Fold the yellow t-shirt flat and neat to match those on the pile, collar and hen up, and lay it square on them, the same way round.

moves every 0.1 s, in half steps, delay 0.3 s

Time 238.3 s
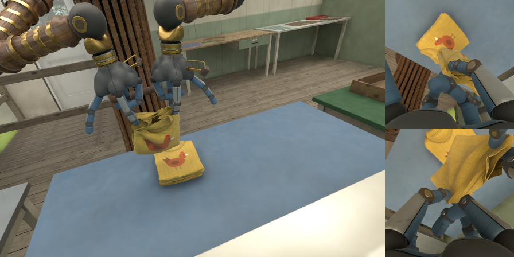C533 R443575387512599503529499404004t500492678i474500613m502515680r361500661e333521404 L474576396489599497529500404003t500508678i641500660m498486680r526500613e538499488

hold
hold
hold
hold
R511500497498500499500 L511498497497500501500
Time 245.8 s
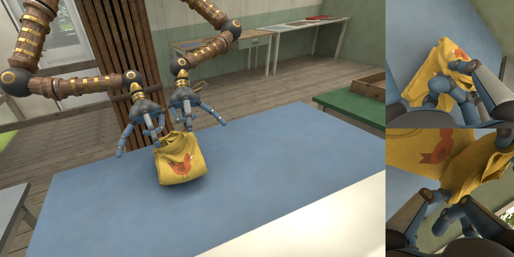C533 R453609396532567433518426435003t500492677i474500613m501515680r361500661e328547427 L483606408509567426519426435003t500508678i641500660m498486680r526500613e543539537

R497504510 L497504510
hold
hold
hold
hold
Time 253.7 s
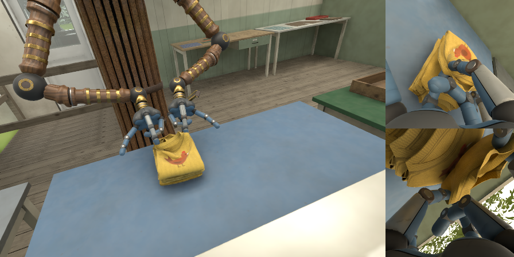C533 R448619411537543418512410459003t500492677i474500613m501515680r361500661e329555436 L477618423514543411512410458003t500509678i641500660m498486680r526500613e530555563

R498502508 L498504508
R497502505497500501500 L499502506
hold
hold
hold
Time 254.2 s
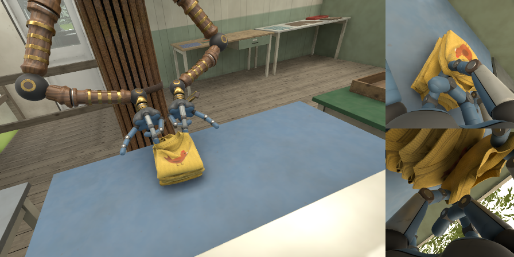C533 R447620413538541417511409461003t500492677i474500613m501515680r361500661e329556437 L477620425514541410511409461003t500509678i641500660m498486680r526500613e528556565

hold
Rt500498500m499499499
Rt500491502m499505500
Rt500491502
Rt500491502m500505500
Rt500495500m500505500 L499498502498500499500
Rt500498499m500505500
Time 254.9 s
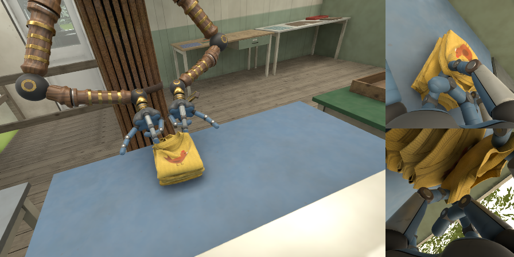C533 R447620413537540416512409461007t500489678i474500613m500516680r361500661e329556437 L477620425514541410511409461003t500509678i641500660m498486680r526500613e528556565

Rt500501498m500505500
Rt500504497
Rt500503498m500501499
hold
Rm500500499
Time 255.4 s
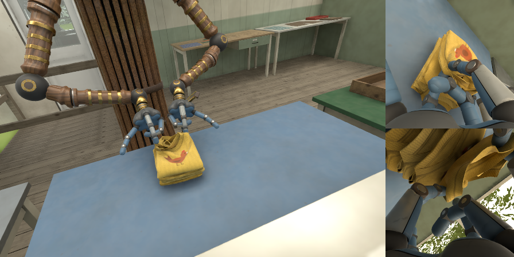C533 R447620413537540416512409461023t500481678i474500613m500524680r361500661e329556437 L477620425514540409511409461003t500509678i641500660m498486680r526500613e528556565

hold
Lt500498498m502504497
Lt500509502m502495500
Lt500509502
Lt500509502m501495500
Lt500509502m500496500
Lt500509501m500498499
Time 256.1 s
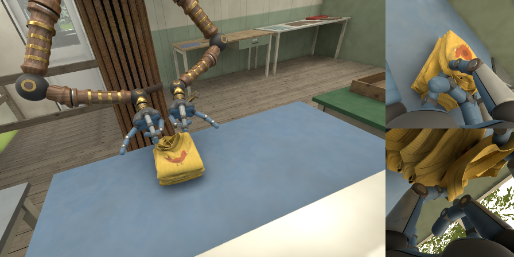C533 R447620413537540416512409461021t500484676i474500613m500524679r361500661e329556437 L477620425514540409511409461012t500515679i641500660m500483680r526500613e528556565

Lt500507501
Lt500503499
Lt500499498
hold
Lt500496497
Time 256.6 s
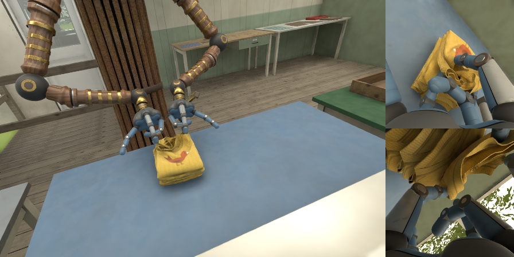C533 R447620413537540416512409461021t500484676i474500613m500524679r361500661e329556437 L477620425514540409511409461026t500526681i641500660m500480679r526500613e528556565

Lt500496497
hold
hold
R499498506 L497500505
R497498510 L497500510
R495500513503500499500 L496498514502500501500
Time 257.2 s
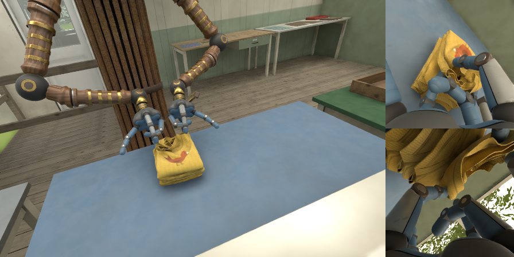C533 R447620413537540416512409461021t500484676i474500613m500524679r361500661e329556437 L477620425514540409511409461022t500521676i641500660m500480679r526500613e528556565

R494500515 L496498514
R495498516502500501500 L494500515503500502500
R495498516503500502500 L494500515503500502500
R494498518506500501500 L495498516504500500500
R496498519506500501500 L495498516506500501500
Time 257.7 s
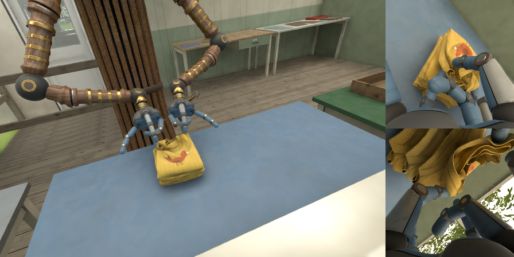C533 R446620415538541417512409460021t500484676i474500613m500524679r361500661e329556438 L477620427514541410511409460021t500521676i641500660m500480679r526500613e529556566

R494500518506500501500 L494498518506500501500
R493498519506500501500 L494498518506500501500
R493498519506502501500 L494500518508500502500
R494498518508502502500 L493498517508500502500
R494496518508500502500 L494496515508500502500e507494500
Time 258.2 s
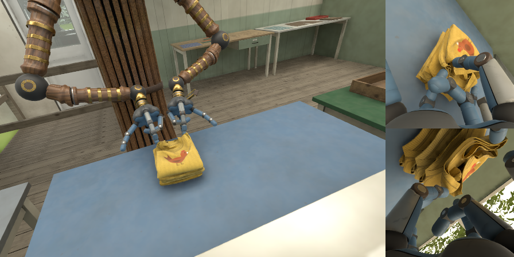C533 R445620420537546419513411456021t500484676i474500613m500524679r361500661e328556438 L475620432513545412513411456021t500521676i641500660m500480679r526500613e531554567

R494494518510500503500 L496496514510500503500e508492498
R494494518510500503500 L496494514512500503500e513490494
R495492516511500504500 L496494514512500503500e513488489
R494492515511500504500 L497492512510500503500
R495492513512500503500 L497492512510500503500
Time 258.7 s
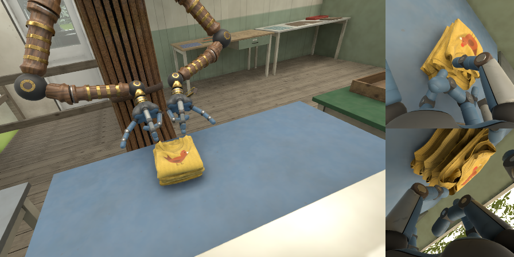C533 R443620424535553423515415449021t500484676i474500613m500524679r361500661e327556439 L474620436512552416515415449021t500521676i641500660m500480679r526500613e534552567

R496494511511500502500 L496494511512500503500
R496494511508500502500 L495494509511500502500
R496496507505500503500 L497496505
L501496503502500501500
hold
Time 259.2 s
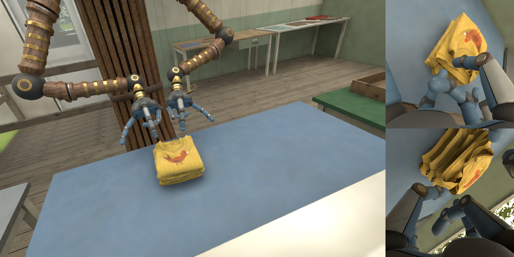C533 R442618429534562429517422440021t500484676i474500613m500525679r361500661e324555439 L473618439510563423518422440021t500521676i641500660m500480679r526500613e538548564

hold
R502488492504500500500 L500490493505500503500
R503480483511498502500 L502480485511500504500
R503478479515498502500 L501476482513502505500
R506480478515498502500 L501478482513502505500e515482467
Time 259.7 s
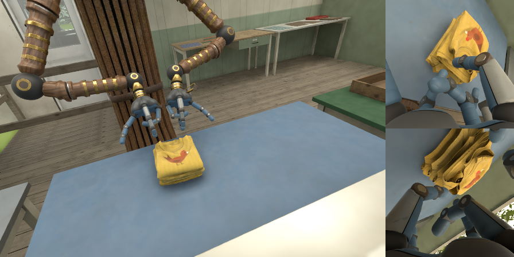C533 R442618429533564431518424438021t500484676i474500613m500524679r361500661e324555438 L473618440509564424518424438021t500521676i641500660m500480679r526500613e539547562

R507482476513498501500 L502482480513502505500e513484466
R504486477513498501500 L502484480513502505500
R504488477514498504500 L502488480513502505500
R507492476514498504500 L503492479513502505500
R509496473515498502500 L507496476513502505500
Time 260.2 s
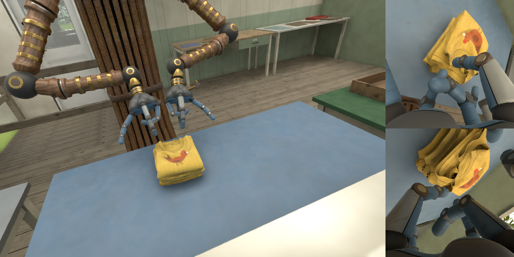C533 R444613423533573440521433429021t500484676i474500613m500525679r361500661e321551435 L474613434505574432521433429021t500521676i641500660m500480679r526500613e543542553

R508498470515500502500 L506498474513502505500
R510498467515500502500 L507498472513500505500
R511500465515498502500 L507500469515500506500e503482455
R510502467515498502500 L506502471515502506500
R508502470513498501500e510486478 L506502474513502505500
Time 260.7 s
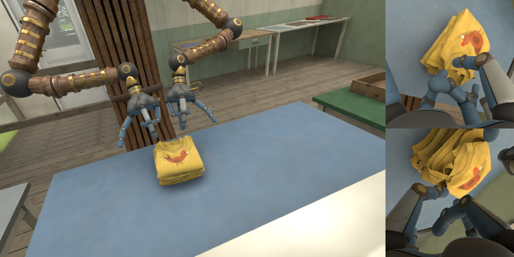C533 R446612416531581450523443421021t500484676i474500613m500525679r361500661e322549432 L475612428500581441523443421021t500521676i641500660m500480679r526500613e546537544

R508504475513498501500 L509502477513502505500
R507504481515498502500 L506502482513502505500
R503506488511500502500 L502506489509500505500
R502510492506500501500 L501510494505500503500
R502514497504500500500 L499514497503500502500
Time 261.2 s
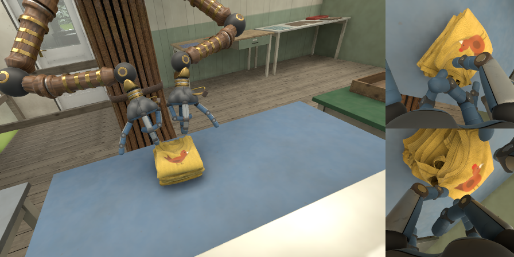C533 R449614407530588463525455414021t500484676i474500613m500525679r361500661e324546428 L477613421495588453525455414021t500521676i641500660m500480679r526500613e547532532

R501518498 L501518498504500500500
R498518499502500501500 L500518500
R500516500 L499516502
R499514502 L498514503
R500514504 L499512502
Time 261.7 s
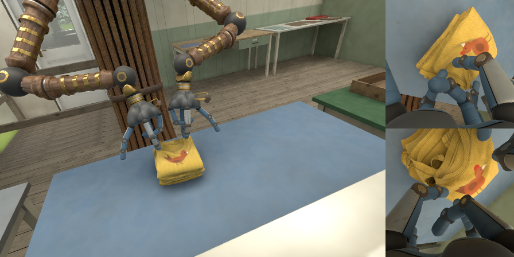C533 R450618405529590469526461411021t500484676i474500613m500525679r361500661e325546427 L477617419492591459526462411021t500521676i641500660m500480679r526500613e546530527

R500512504 L499512502
R499510502 L499512502
hold
hold
hold
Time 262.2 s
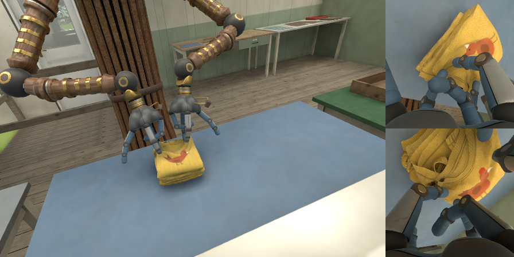C533 R450622405529591470526462411021t500484676i474500613m500525679r361500661e326547428 L477621418492591459526462411021t500521676i641500660m500480679r526500613e545532527

L501498503
hold
R498500503
R498502508 L500500504
R497502510 L500500507
R496500511e500496496 L499500509
R495500513e499496497 L499502509
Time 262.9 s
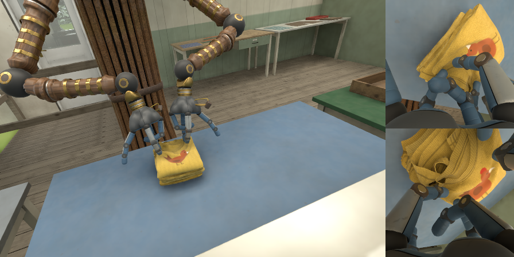C533 R449623405529591470526462411021t500484676i474500613m500525679r361500661e325547428 L477622418492591459526462411021t500521676i641500660m500480679r526500613e545532527

R496502511 L500502507
R496502511 L500500507
R496500511 L501500510
R496500511 L501502510
R496502511 L500502507
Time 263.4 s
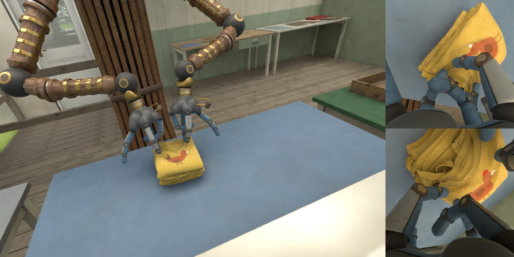C533 R448624407529591469526462411021t500484676i474500613m500525679r361500661e325547429 L477623420493591459526462411021t500521676i641500660m500480679r526500613e545532528

R493502512 L500502507
R493502512 L499500509
R495502509 L500500507
L500500504
hold
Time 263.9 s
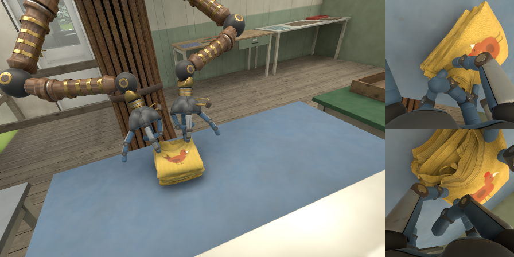C533 R447624410529591469526462411021t500484676i474500613m500525679r361500661e323548430 L478624422493591459526462411021t500521676i641500660m500480679r526500613e545533530

hold
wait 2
R499498506 L500498504
R497498510 L499498506
R496498511498500499500 L498498508497500501500
R496498511 L498498508496500500500
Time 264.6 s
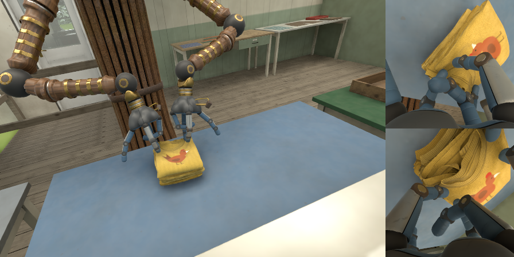C533 R447625411529591469526462411021t500484676i474500613m500525679r361500661e323548430 L478624422492591459526462411021t500521676i641500660m500480679r526500613e545533530

R496498511497500498500 L499498509
R497500510 L499500509498500499500
R495500509497500501500 L499500509498500499500
R494500510497500501500 L498500508498500499500
R496500511 L498500508498500499500
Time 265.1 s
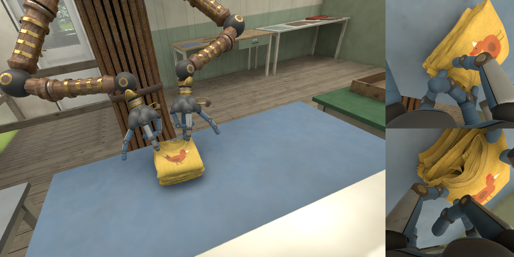C533 R446625414530590468525460412021t500484676i474500613m500525679r361500661e321549432 L477624424493590457526460412021t500521676i641500660m500480679r526500613e546534533

R496498511498500499500 L498498508497500501500
R497498510 L500498507497500501500
R497498510497500501500 L500498507498500499500
L499498506498500499500
R498500503498500499500
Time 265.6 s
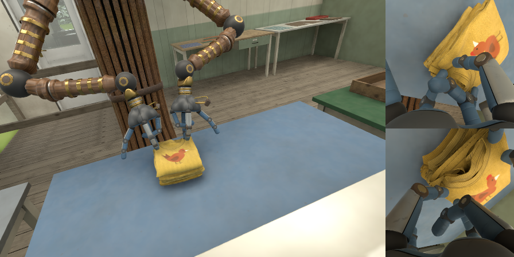C533 R445625416530589466525458413021t500484676i474500613m500525679r361500661e320549433 L477624426493589455526458413021t500521676i641500660m500480679r526500613e546534535

L499500502
R499498502
hold
hold
hold
hold
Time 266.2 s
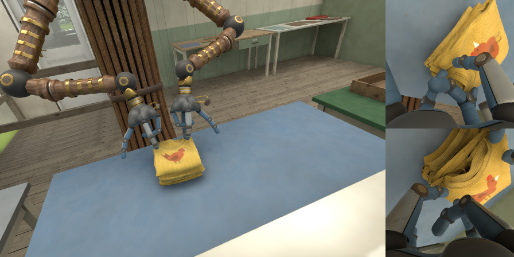C533 R444625416530589465525457413021t500484676i474500613m500525679r361500661e320549434 L477624426493589455526458413021t500521676i641500660m500480679r526500613e546535536

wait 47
R499488502498500499500 L501488503498500499500
R498476503497500498500 L501476503497500498500
R497472505496500500500 L500472504494500499500e503500511
R497474505496500500500 L497474505494500499500e502502513
R498476503494500499500 L499476506494500499500e503500511
R497476505492500498500 L499476506494500499500e505500512
R493478508490500497500 L501478510492500498500
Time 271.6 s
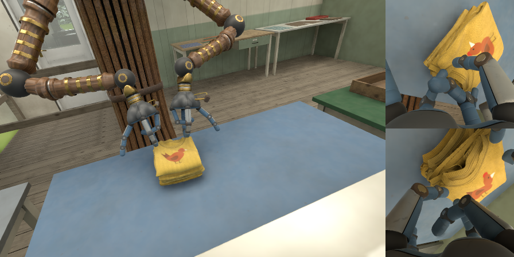C533 R444621417531588463525455414021t500484676i474500613m500525679r361500661e319549433 L477620426494588452525455414021t500521676i641500660m500480679r526500613e547534538

R488480509489500496500 L504480514488500497500
R483482513489498496500 L505480519488500497500
R481482517489498496500 L506480522488500497500
R476482516487500495500e479490504 L508482526486502496500
R474484517487500495500 L511484529486502496500
